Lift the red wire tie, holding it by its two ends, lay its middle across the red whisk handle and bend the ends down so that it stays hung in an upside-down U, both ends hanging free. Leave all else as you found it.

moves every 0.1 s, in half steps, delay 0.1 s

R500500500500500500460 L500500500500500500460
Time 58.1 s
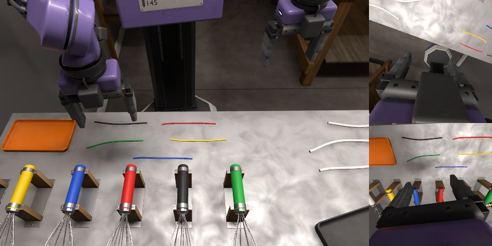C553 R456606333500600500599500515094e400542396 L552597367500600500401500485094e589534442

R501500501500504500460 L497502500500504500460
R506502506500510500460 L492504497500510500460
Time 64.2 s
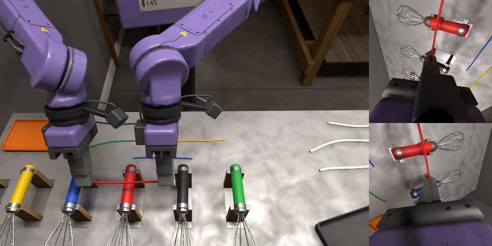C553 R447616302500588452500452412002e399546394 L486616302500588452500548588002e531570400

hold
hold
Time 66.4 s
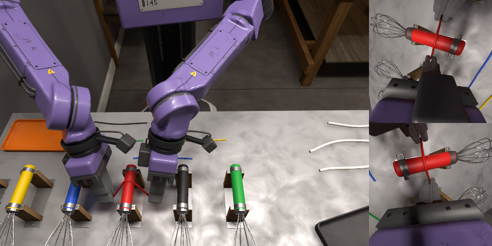C553 R455635302518591462500462408004e398560387 L477636302474586456493544590003e535580398

R537512500508492477500 L465512499500512534500
R530506499506492480500 L467508499500510528500
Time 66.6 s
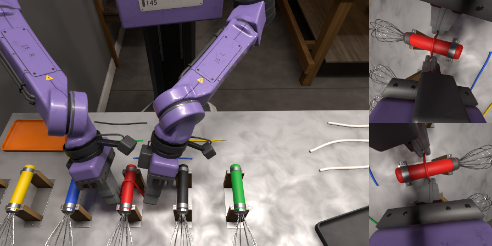C553 R458636302525590465500464407004e398562386 L474637302464583457492543590004e536583397

R520502500 L477504500500506520500
R511500500
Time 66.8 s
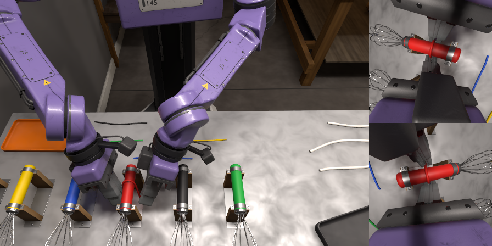C553 R460637302530590467500465406004e397564386 L472637302457580458491542590004e537585397

R503500503500500500500 L500500500499500501500
R496500501 L507500501500498494500e501500501
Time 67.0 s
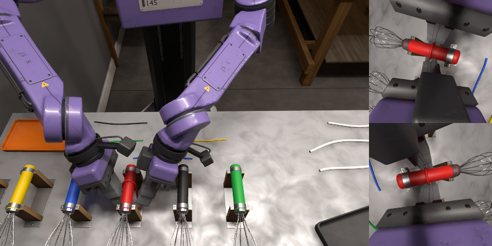C553 R460637302530589467500465406004e397565386 L472637302456580458491542590004e537585397

R494500500499502504500 L508500500
L506500500500498494500
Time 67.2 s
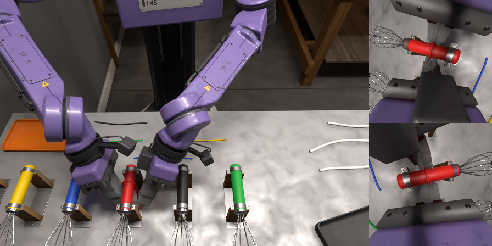C553 R460637302529590466500465406004e397565386 L472637302458580458491542590004e537585397

R497500500
hold
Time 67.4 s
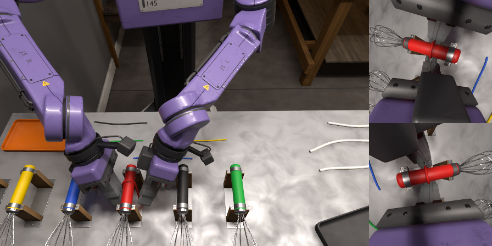C553 R460637302529590466500465406004e397564386 L472637302459581458491543590004e537585397

hold
R500500500500500500510 L501500501500500500510
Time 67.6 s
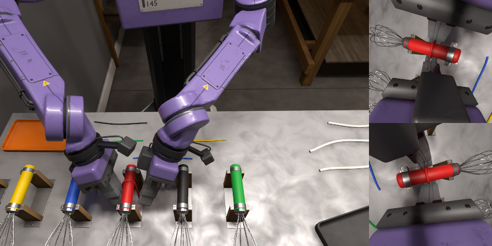C553 R460637302528590466500465406004e397564386 L473637302459581458491543590006e537585397

R500500500500500500509 L500500500500500500509
hold
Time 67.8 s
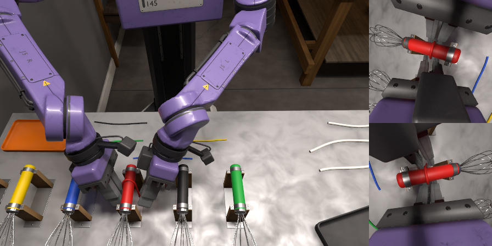C553 R460637302528590466500465406013e397564386 L473637302459581458491543590013e537585397

hold
hold
R496498501499500501500 L506498500500500497500
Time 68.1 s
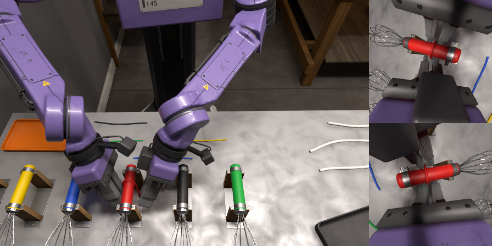C553 R460637302528590466500465406013e397564386 L473637302459581458491543590013e537585397

R492494500499502504500 L511496500500498494500
R480482500497502508500 L520484500500496489500
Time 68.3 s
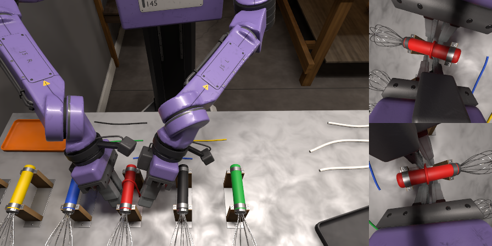C553 R459636302527590466500464407013e397564386 L473637302460581458491543590013e537585397

R472466500497504511500 L530468501500494483500
R467440507494506514500e492450520 L535442507500494477500
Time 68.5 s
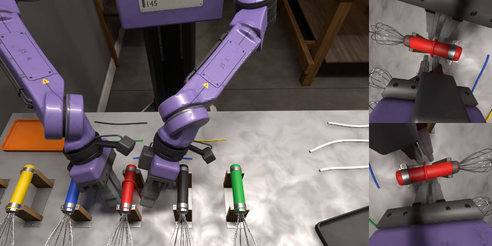C553 R458635302525590465500464407013e397562387 L475635302463583457492543590013e537583397

R465416516494506514500e489436528 L538418516500492475500e523438503
R466394525494506514500 L537394528500494475500
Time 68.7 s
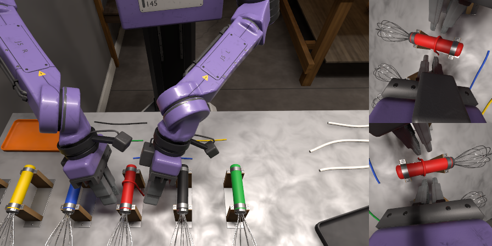C553 R455629302521590463500462407013e396558389 L478630302469585456493544590013e539578397

R467380535494506514500 L534382537500492477500
R473378541496506513500 L528378542500494480500
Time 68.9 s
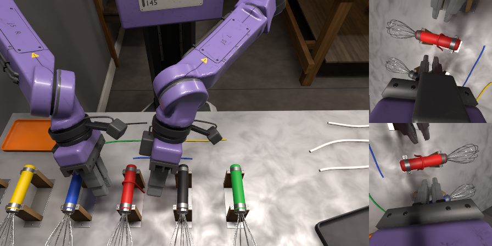C553 R452621304517590461500461408013e394552392 L480622305476586456494544589013e542572398

R477386542497504511500 L524386544500494483500
R483410537 L516408538
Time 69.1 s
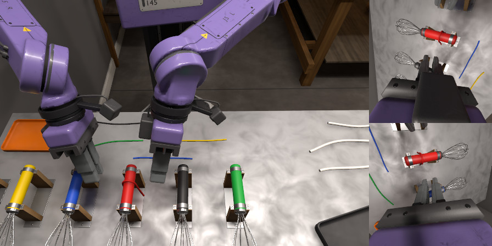C553 R450609309513590460500459409013e393547396 L483610309482587455495545589013e544565399

R490434527500502506500 L513434527500498492500
R494462517 L506462517
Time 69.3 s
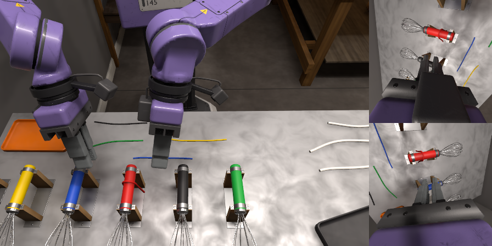C553 R449605310512590459500459409013e392544398 L484606311483588455495545589013e545561401

hold
hold
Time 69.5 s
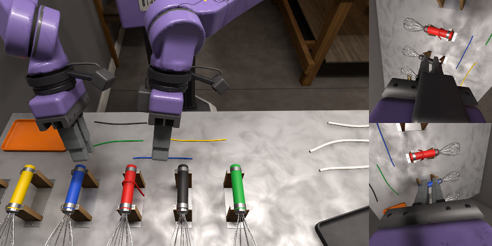C553 R449603311512591459500459409013e391543399 L484604311484588455495545589013e546559401

hold
hold
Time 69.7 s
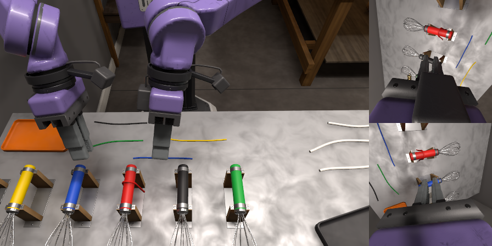C553 R449603311511591460500459409013e391543399 L484604311484588455495545589013e546559401

hold
hold
